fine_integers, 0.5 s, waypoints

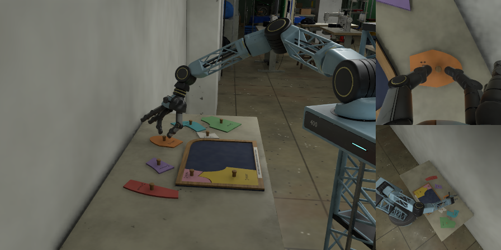R 494 -703 52, 41 16 -90, 56 -82 11, 29, tips 0 -28 176, 30 125 157, 0 25 178, -30 125 156. Camera 941 917 681, -31 -89 -34, -95 32 1
49408,-70302,5190,-28868,-9266,-7049,2947,0,-2780,17616,3035,12458,15688,0,2497,17811,-3034,12517,15636

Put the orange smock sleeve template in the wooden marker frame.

49404,-70305,3390,-28893,-9237,-7033,2958,0,-2836,17608,3034,12461,15685,0,2487,17810,-3034,12522,15631
